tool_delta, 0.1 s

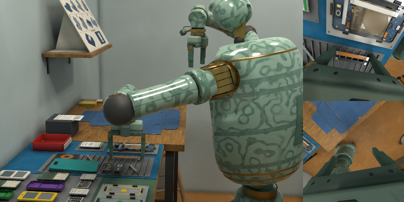R 204 255 1849, 0 100 0, 52 0 85, 110. L -86 529 1432, 0 100 0, 100 0 -9, 105. Base. Camera 548, 0 23 97, 100 -1 0

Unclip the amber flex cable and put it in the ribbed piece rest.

R500500500 L500500496500500500505 B500500500
